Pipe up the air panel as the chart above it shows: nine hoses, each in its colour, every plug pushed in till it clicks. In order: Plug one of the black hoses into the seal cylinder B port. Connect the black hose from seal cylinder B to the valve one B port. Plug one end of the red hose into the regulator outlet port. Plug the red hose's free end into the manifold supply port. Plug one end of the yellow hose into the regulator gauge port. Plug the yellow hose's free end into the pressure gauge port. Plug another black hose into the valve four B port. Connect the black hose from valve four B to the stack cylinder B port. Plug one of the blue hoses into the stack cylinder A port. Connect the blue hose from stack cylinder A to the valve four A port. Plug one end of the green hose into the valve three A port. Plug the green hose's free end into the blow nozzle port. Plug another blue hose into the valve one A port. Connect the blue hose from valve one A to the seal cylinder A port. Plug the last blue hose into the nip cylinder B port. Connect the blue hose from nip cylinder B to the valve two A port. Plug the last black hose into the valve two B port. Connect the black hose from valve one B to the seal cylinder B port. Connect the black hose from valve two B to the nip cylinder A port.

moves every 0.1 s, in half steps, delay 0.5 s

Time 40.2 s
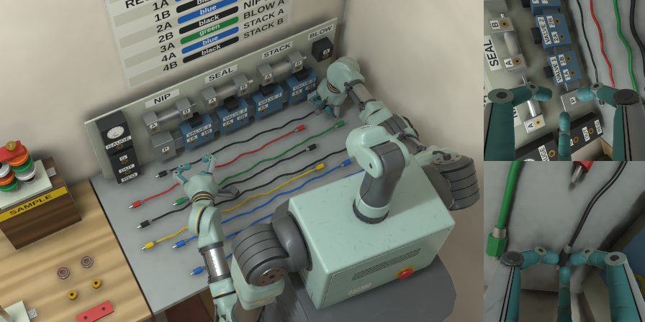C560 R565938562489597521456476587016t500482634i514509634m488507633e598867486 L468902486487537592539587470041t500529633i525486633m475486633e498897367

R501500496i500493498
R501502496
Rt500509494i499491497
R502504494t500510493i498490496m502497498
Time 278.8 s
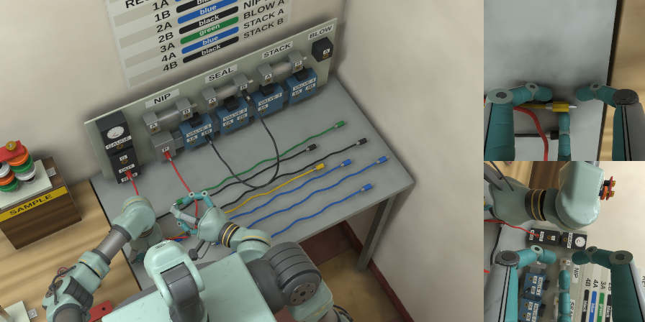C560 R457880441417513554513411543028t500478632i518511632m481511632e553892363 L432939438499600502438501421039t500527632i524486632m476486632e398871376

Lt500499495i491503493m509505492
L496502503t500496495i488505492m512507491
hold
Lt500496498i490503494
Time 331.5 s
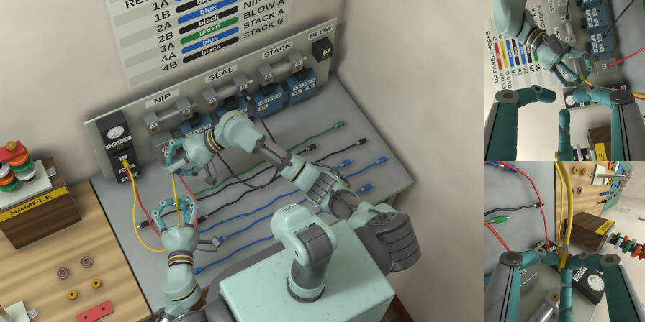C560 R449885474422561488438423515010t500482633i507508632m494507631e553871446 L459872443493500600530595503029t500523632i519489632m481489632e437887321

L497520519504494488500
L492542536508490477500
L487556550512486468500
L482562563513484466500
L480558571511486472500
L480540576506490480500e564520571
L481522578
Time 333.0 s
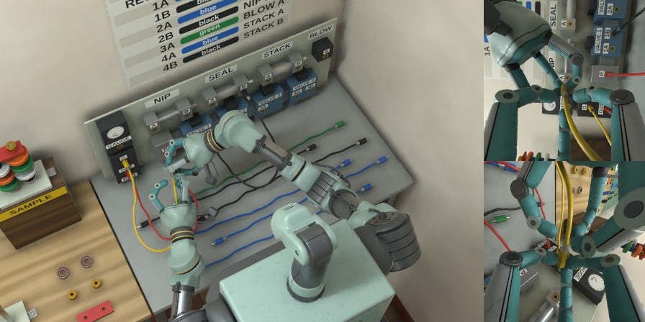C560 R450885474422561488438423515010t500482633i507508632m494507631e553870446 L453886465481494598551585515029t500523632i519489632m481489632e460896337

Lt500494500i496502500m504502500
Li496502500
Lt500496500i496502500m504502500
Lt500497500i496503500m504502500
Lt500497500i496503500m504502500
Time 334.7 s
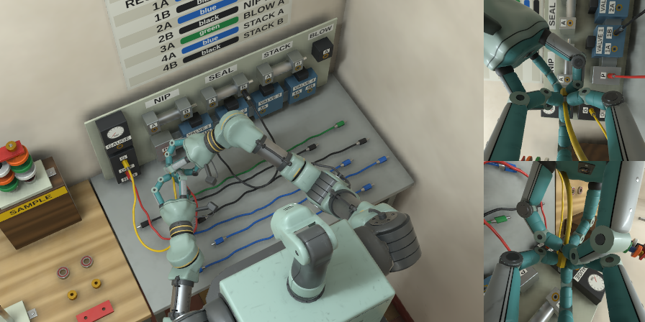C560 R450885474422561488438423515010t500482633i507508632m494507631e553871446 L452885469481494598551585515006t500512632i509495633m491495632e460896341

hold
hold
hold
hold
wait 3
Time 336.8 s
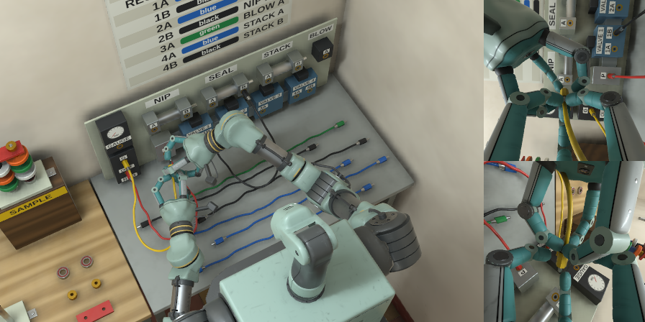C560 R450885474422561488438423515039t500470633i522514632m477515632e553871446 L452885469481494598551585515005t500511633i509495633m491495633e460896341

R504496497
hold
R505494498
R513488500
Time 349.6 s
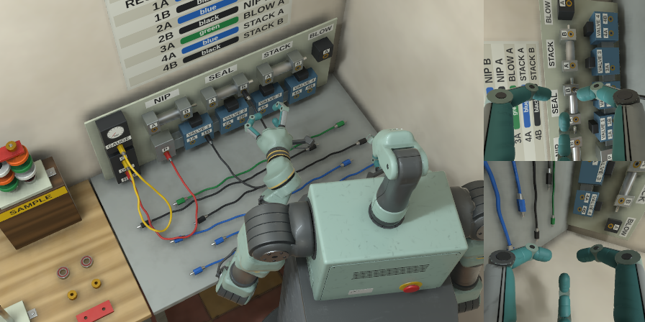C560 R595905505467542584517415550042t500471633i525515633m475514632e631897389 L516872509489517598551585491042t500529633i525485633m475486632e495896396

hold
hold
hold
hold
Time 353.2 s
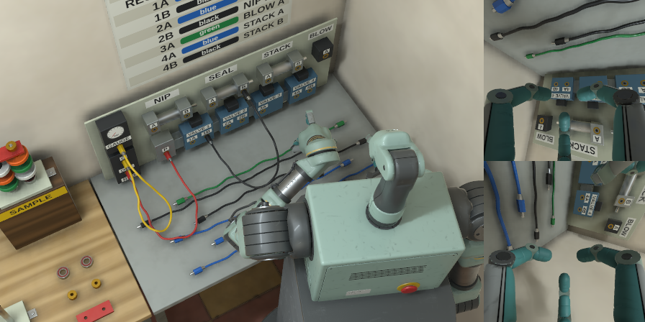C560 R595905506467542584517415550042t500471633i525515633m475514632e631896389 L548903514496568573421542456042t500529633i525485633m475486632e502889428

L508514503475532527500
L506516505477536524500
L503520506478540518500
L501522506480544516500
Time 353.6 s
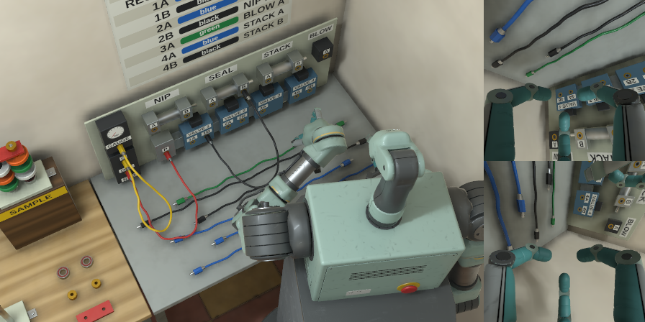C560 R595905506467542584517415550042t500471633i525515633m475514632e631896389 L549905515490578562409518463042t500529633i525485633m475486632e507885435

L501524506480546514500
L503524506481548512500
L503524508481548512500
L503526508481546512500
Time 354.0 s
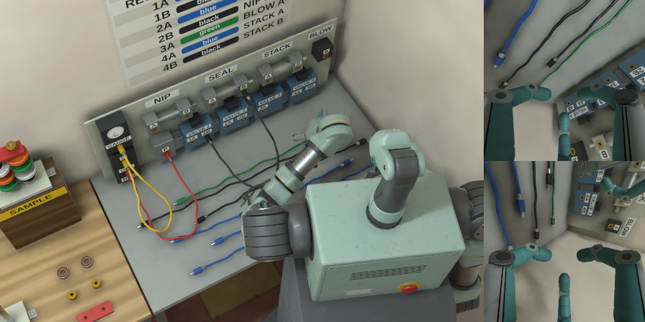C560 R595905506467542584517415550042t500471633i525515633m475514632e631896389 L551907515487585552402498478042t500529633i525485633m475486632e510882440

L503526508481546512500
L503526508481546512500
L503524508481548512500
L503524508481548512500
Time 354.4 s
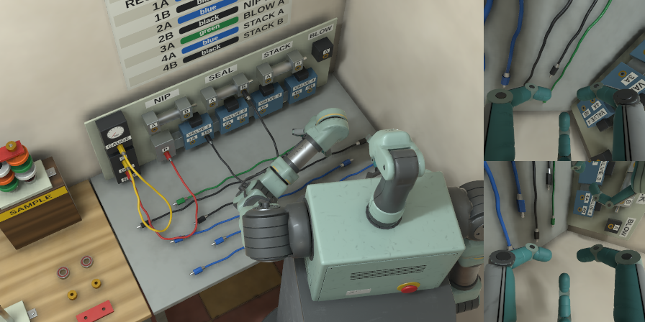C560 R595905506467542584517415550042t500471633i525515633m475514632e631896389 L551911516491589545401488503042t500529633i525485633m475486632e506879445

L503524508481548512500
L503524508483548512500
L503526508483548512500
L505526507481546512500
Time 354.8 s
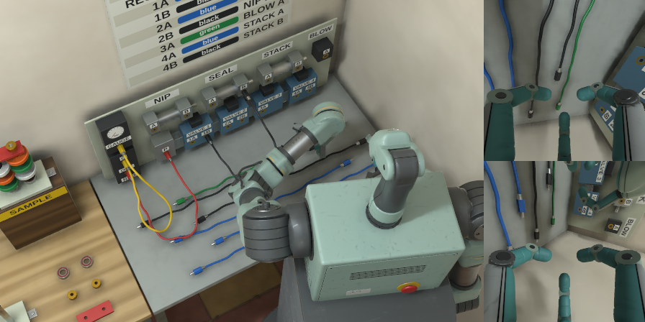C560 R595905506467542584517415550042t500471633i525515633m475514632e631896389 L552916518495593536406484530042t500529633i525485633m475486632e504874450

L505524509481546512500
L505522507483544512500
L503520506485540510500
L504516504487534509500
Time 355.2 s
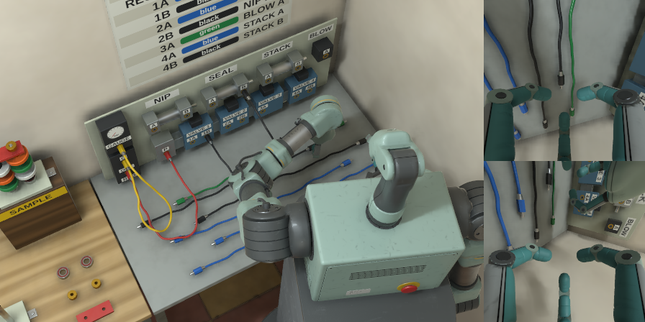C560 R595905506467542584517415550042t500471633i525515633m475514632e631896389 L553920519497596528417482553042t500529633i525485633m475486632e504870454

L502512502489526507500
L500506502494518503500
L500504500496510502500
hold
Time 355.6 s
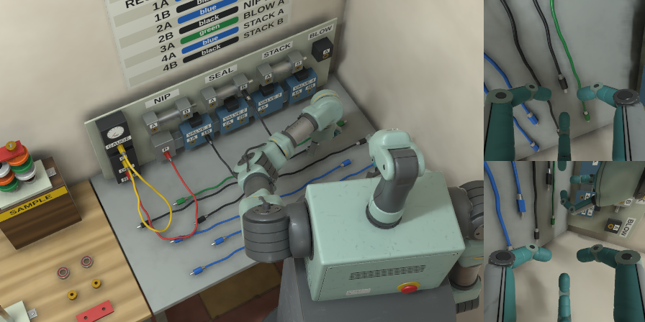C560 R595905506467542584517415550042t500471633i525515633m475514632e631896389 L554925521496598517437484576042t500529633i525485633m475486632e508866459

hold
hold
hold
R498496496504500502500t500506500i496497500m504498501 L498506496
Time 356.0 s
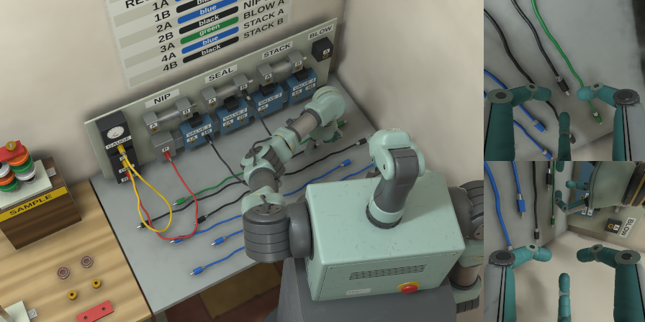C560 R595905506467542584517415550042t500471633i525515633m475514632e631896389 L554928521494599511452487587042t500529633i525485633m475486632e512863461

R497494494509500505500 L498516496502502500500
R495492487519500512500i496497500 L499534494
R494488485526500517500t500501499i498499499m502499499 L499544494502504502500
R494484481534500522500t500503498i494497497m505497497 L499544494
R492478479537498526500t500499499i498499499m502498499 L500538496
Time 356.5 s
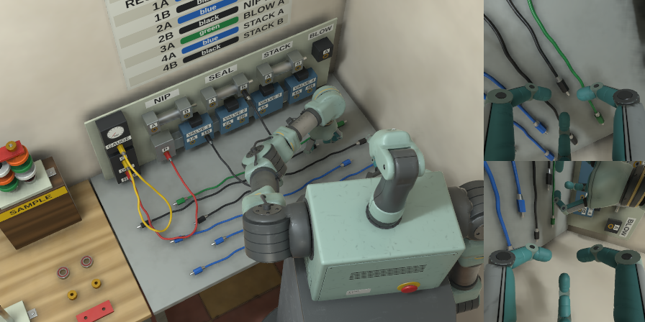C560 R595905505467542584517415550042t500471633i525515633m475514632e631896389 L554929522494599511453488588042t500529633i525485633m475486632e513863461

R497466477533496530500t500503498i494496497m506496497 L500526498
R500448480525490531500t500500501i499500500m501500500 L498518498t500495500i496502500m503502500
R504424484510484533500t500500501i502501501m499501501 L498508500t500488500i490506500m510506500
R506404487498478534500i504502502m497502502 L498504500t500488500i490506500
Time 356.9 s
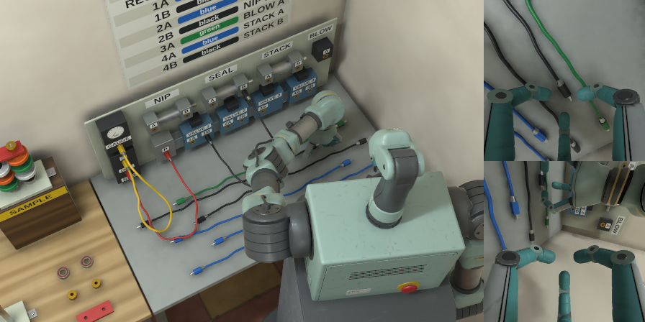C560 R594903504464532588523412541032t500476632i520512632m479512633e633896386 L554934521494599511454487588042t500529633i525485633m475486632e514864460

R499390492490476537500 L498500502t500490500i489506500m510506500
R492382497484476538500 L496498504t500492500i491506500m509505500
R477378507483482540500 L495500506t500502498i497502497m503501498
R462378516481488540500 L493502505t500499495i494505493m505503494
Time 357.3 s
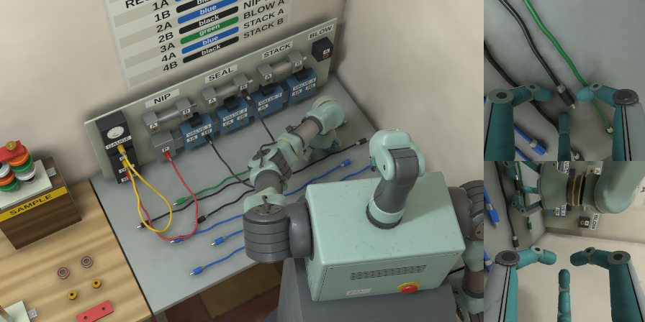C560 R594897501458510590536411527024t500478631i516509630m483510630e640893381 L554939521494599511455487588038t500527633i524486633m476486632e516864460

R447386524484496538500 L493502505t500496493i491508490m507505491
R442400528484500534500 Li493506493m506504494
R449420524489502527500 Lt500491496i493507496m506505497
R462442518492502521500 Lt500493498i496506499m503504500
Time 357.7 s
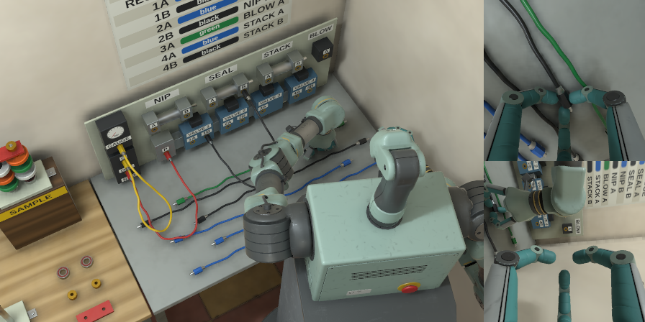C560 R594883500447506585548420535029t500477632i520511632m481511632e653890387 L554939522494599511455487588018t500517634i515490634m486492633e517864460

R477466507 L500490498t500494499i498505500m501503501
R490482503 L502480498i498506498
L506466499t500494497m502504498
L508452499500498498500t500494496
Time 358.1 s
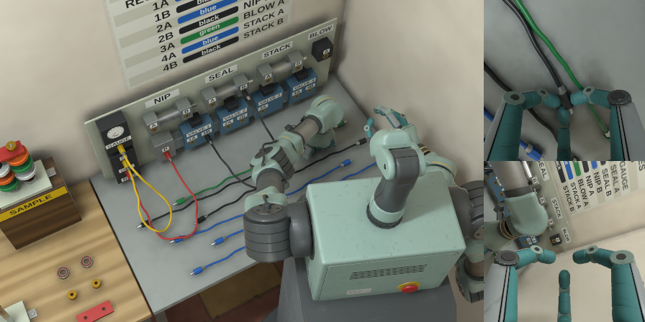C560 R586863504443502582563437546029t500477632i520511632m481511632e644894397 L553940523494599511455487588013t500518630i511492629m490493628e518863460

L510438499498492498500
L512430501498486496500
L512428503496478496500i498507497m501505498
L511430505497470494500
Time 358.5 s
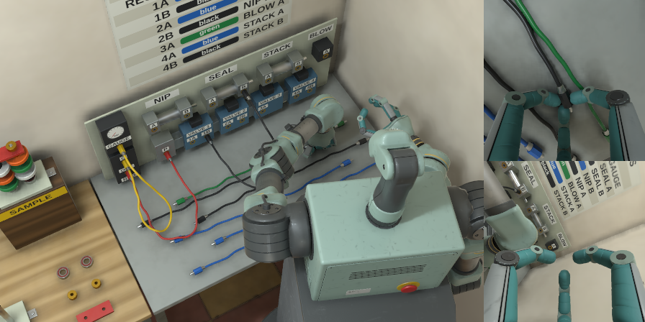C560 R582858506443500582568443547029t500477632i520511632m481511632e635897402 L554939523494599511455487588013t500518632i511492631m489493631e517863461

L511436505495460491500
L511440505495454489500
L509442507495450489500t500492495i499507497m500504499
L507444507495450489500
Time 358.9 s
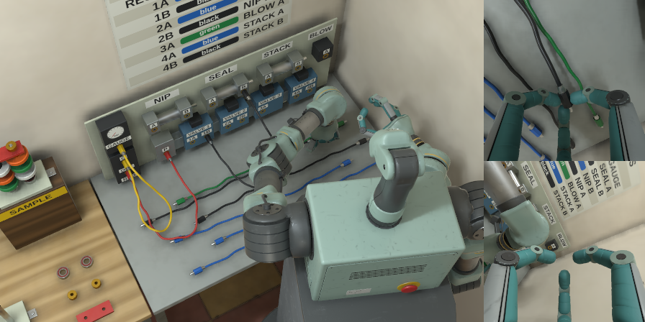C560 R582857506443500582568443547029t500477632i520511632m481511632e635897403 L555930523494599511451488586013t500518632i511492631m490493630e516862462

L507444507495450489500
L507444507495450489500
L507444507495448489500
L507444507495448489500m500505499
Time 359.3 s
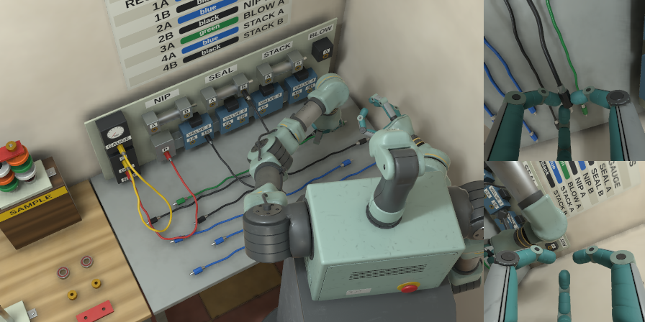C560 R582857506443500582568443547029t500477632i520511632m481511632e635897403 L558920525497600507433493574013t500518632i511493631m489494630e516859464

L507444505493448489500t500491494i498508496
L507444507495450489500m500506498
L509444505495450489500
L509444505495450489500t500492495
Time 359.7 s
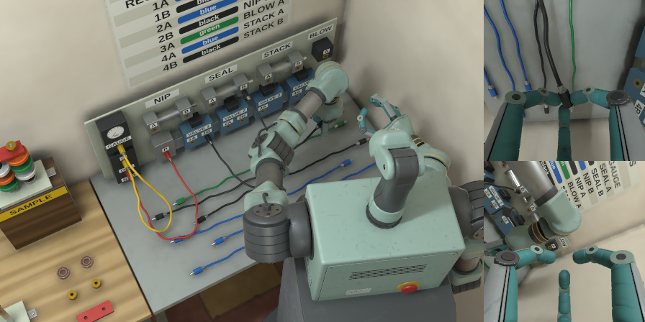C560 R582857506443500582568443547029t500477632i520511632m481511632e635897403 L559913526501600505417498555013t500518632i511493631m489494630e517856466

L507444505495448489500i497508496
L507444505495448489500m501507498
L507444505495448487500i497509495
L507444505495450487500t500491494
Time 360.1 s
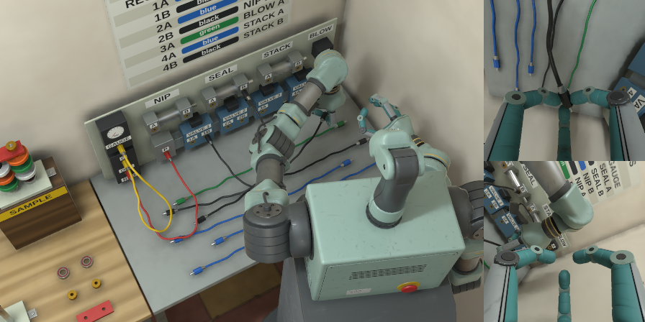C560 R582857506443500582568443547029t500477632i520511632m481511632e635897403 L560904528506600503405505529013t500518631i511493631m489494630e517852468

L507444507493450487500
L507444507493448489500
L507444505493448489500
L507444505495448489500m501507497
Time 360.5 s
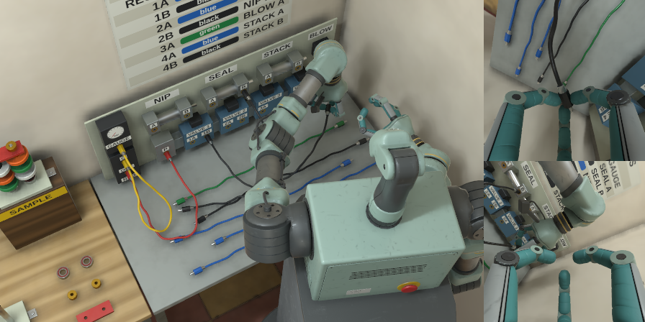C560 R582857506443500582568443547029t500477632i520511632m481511632e635897403 L562896529511599502401511501013t500518631i511493631m489494630e517849470

L507444505495450489500
L506448505495452489500
L506452503495456489500
L504458502497462492500
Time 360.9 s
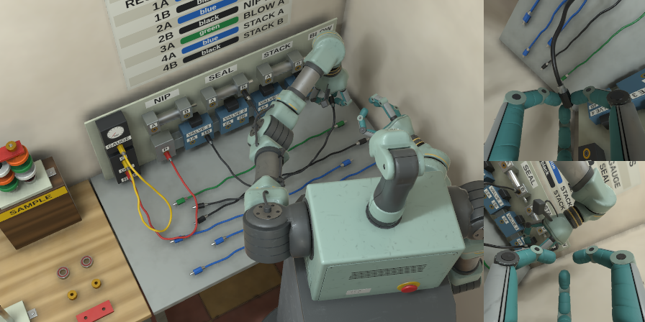C560 R582857506443500582568443547029t500477632i520511632m481511632e635897403 L564886531517598503406518470013t500518631i511494631m490494630e516846471

L504466500497470494500
L502476500498478496500
hold
hold
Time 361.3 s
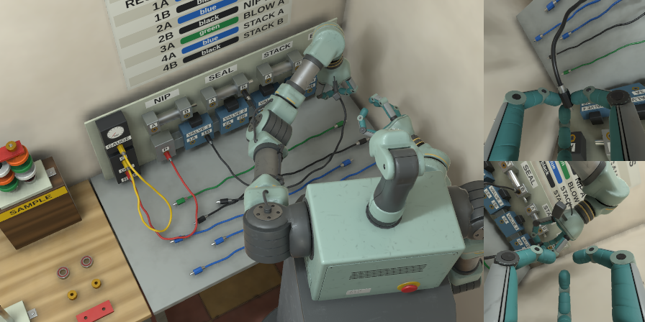C560 R582857506443500582568443547029t500477632i520511632m481511632e635897403 L566878532522597506419521445013t500518631i511494631m490495630e515843473

L498494498
hold
hold
hold
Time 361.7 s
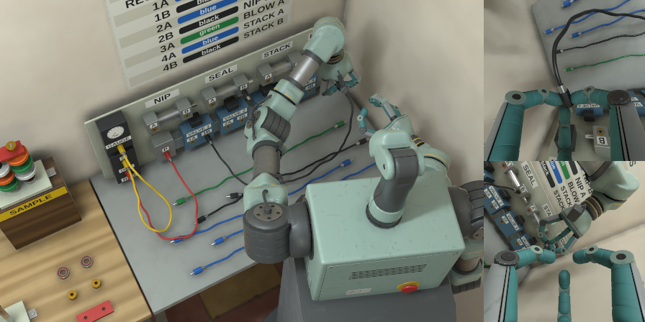C560 R582857506443500582568443547029t500477632i520511632m481511632e635897403 L567873533524597508431523432013t500518631i511494631m490495630e514841474

hold
hold
hold
hold
R492506503496500504500
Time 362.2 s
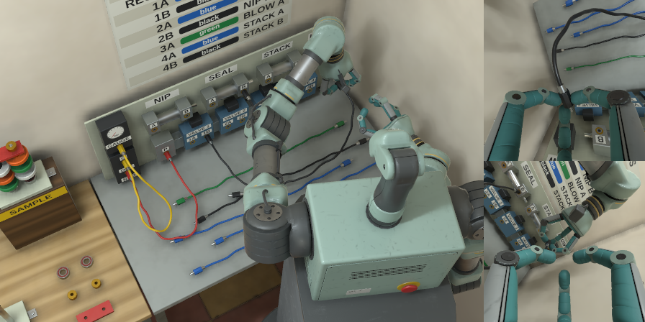C560 R582857506443500582568443547029t500477632i520511632m481511632e635897403 L567873533524597509431523431013t500518631i511494631m490495630e514840474

R483518512491500507500
R469536527486502515500
R459550540482502518500
R454554553482502520500
R452552563482500516500
R456538569489500511500
R460524568
R467512559
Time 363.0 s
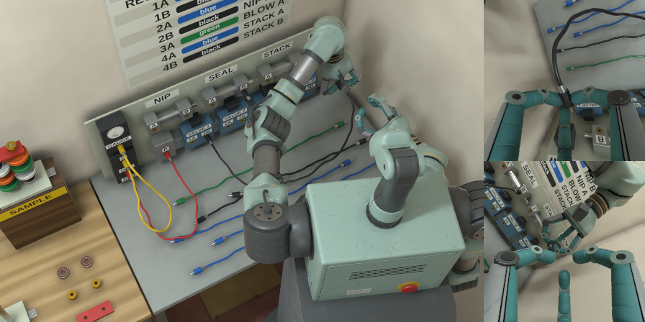C560 R580860508443501582570447549029t500477632i520511632m481511632e632897403 L567872533524597509431523431013t500518631i511494631m490495630e514840474

R472504547
R480502532 Lt500490493i496509494m500507498
R486498518
R491498507
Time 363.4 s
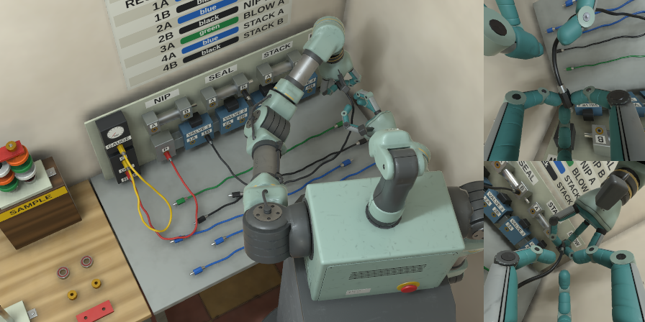C560 R573869518444503583575459553029t500477632i520511632m481511632e624897408 L566873533524597509431523431013t500518631i511494631m490495630e514840474

hold
hold
Rt500505500i497498500m503498500
Rt500506500i496498500m504498500
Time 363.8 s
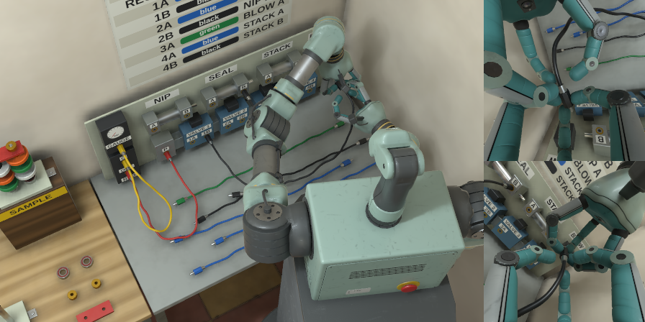C560 R568871527444503583575460553029t500477632i520511632m481511632e620897416 L567873533524597509431523431013t500518631i511494631m490495630e514840474

Rm504498500
Rt500504500i496498500m504498500
Rt500503500i496498500m504498500
Rt500503500i496498500m504497500
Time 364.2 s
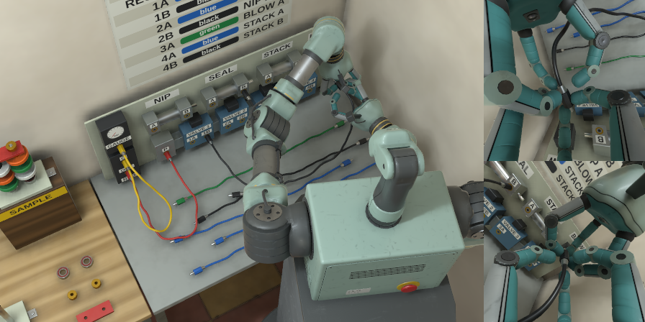C560 R567871528444504583575460553029t500477632i520511632m481511632e619896417 L567873533524597509431523431013t500518631i511494631m490495630e514840474

Rt500504500i496498500m504497500
Rt500504500i496498500m504497500
Rt500504500i496498500m504498500
Rt500504500i496498500m501500500
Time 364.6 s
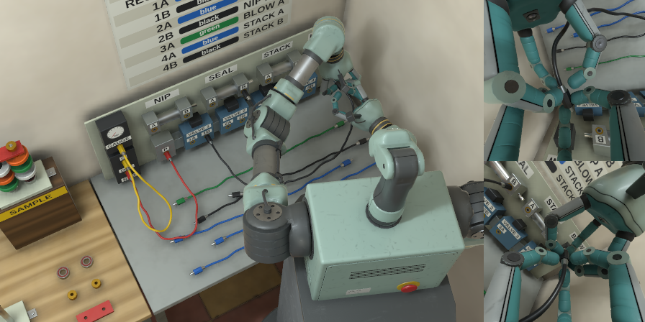C560 R567871528444504583575460553019t500483632i516509632m484509632e619896417 L567873533524597509431523431013t500518631i511494631m490495630e514840474

Rt500499500i500499500
Rt500505496i492496494m508495494
Rt500510492i487492488m515491487
Rt500512492i485491487m516491487
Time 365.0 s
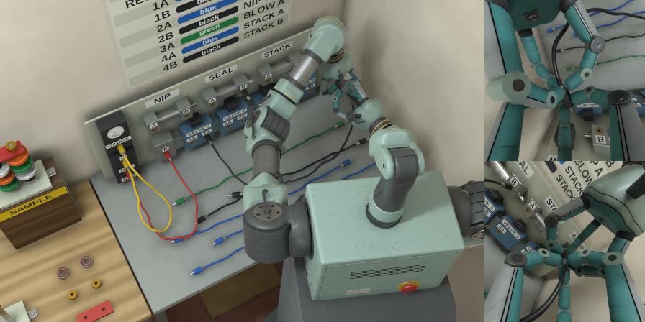C560 R567871528444504583575460553010t500488632i511507632m489506633e619896417 L567873533524597509431523431013t500518631i511494631m490495630e514840474

hold
hold
Lt500495497i498504498m500503499
Lt500501500i499500500m501500500
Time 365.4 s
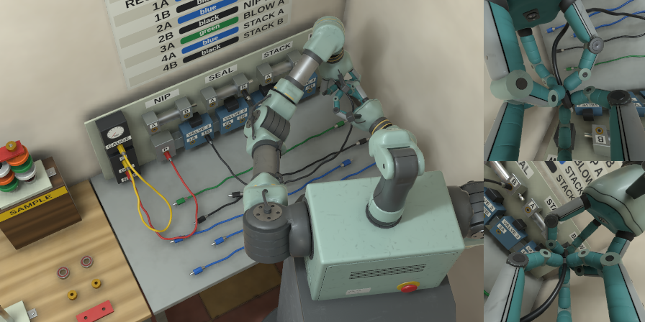C560 R567871528444504583575460553007t500489632i510506633m490506633e619896417 L567873533524597509431523431013t500518631i511494631m490495630e514840474

Lt500501500i501499500m499499500
Lt500502500i503499500m497499500
Lt500503500i504498500m496498500
Lt500508501i510495500m489495501
Lt500510501i512494501m485492502
Lt500506501i509495501m489494502
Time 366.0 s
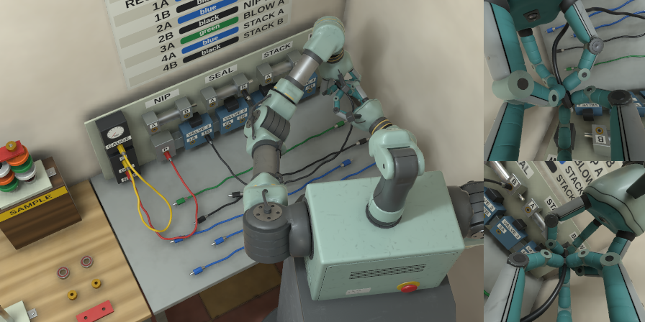C560 R567871528444504583575460553006t500490632i510506632m490506632e619896417 L567872533524597509431523431014t500520631i511493631m490494630e514840474

Lt500502500
Lt500499500m499499501
hold
L498496496
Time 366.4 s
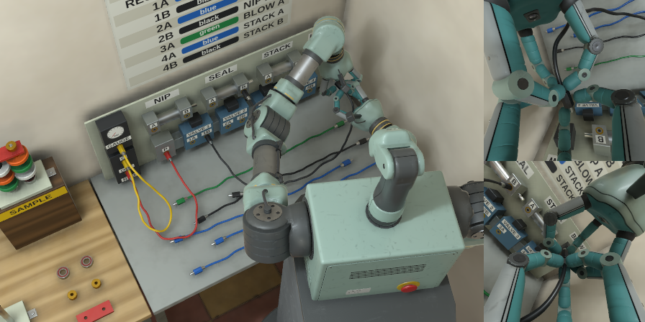C560 R567871528444504583575460553006t500490632i510506632m490506632e619896417 L567872533524597509431523431027t500525632i517490631m483491631e514840474

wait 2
L498496496
L498494496
L496490496
L494480495
L491466493
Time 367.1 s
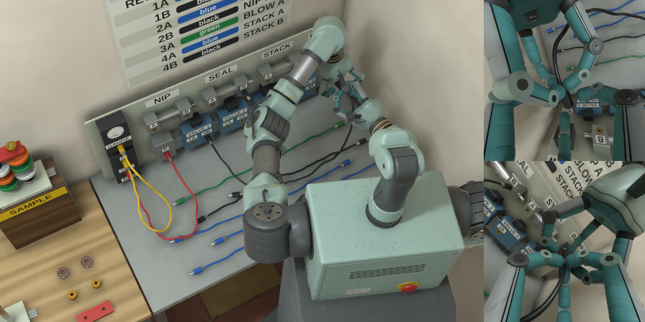C560 R567871528444504583575460553006t500490632i510506632m490506632e619896417 L567872533524597509431523431041t500529632i524486632m475486633e514840474

L487450490
R498504500500500498500e498500504 L480448480503500494500
R496518502503496494500e511500507 L471460469507500489500
R495542506505494489500e533498512 L462492449512500481500
R495568511506492483500t500513491i483490486m518490485 L456528428519500474500i502501501
R498592516502494480500t500511492i485491488m516491487 L453562414524500469500
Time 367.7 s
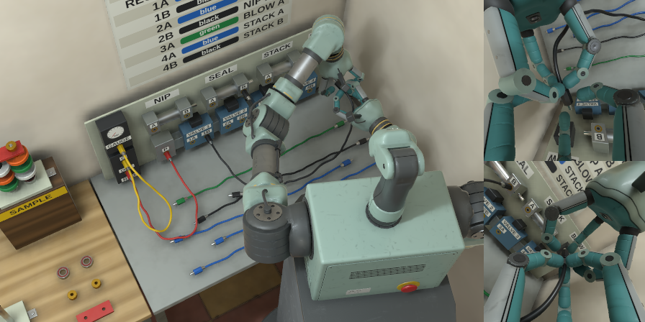C560 R567871528444504583575460553006t500490632i510506632m490506632e619896417 L566870533524597509432523431041t500529632i524486632m475486633e513839474

R504614519498498480500 L451584404526500465500e424670372
R505626523493506487500i484491487 L447592399528498469500e439668352
R500630532493514495500 L441592397527494479500e450650341
R487628541493518505500 L435586396525488495500e455620348
